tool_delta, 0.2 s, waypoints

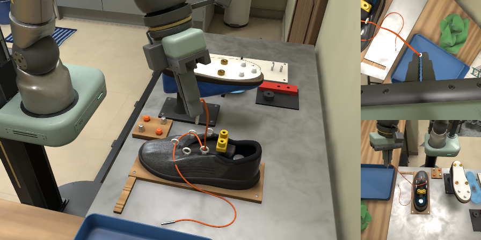R 24 328 428, 27 93 -25, 38 -34 -86, 4. Camera 649, 1 64 77, 100 -1 0

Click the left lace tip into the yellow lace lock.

R516479518503504517496
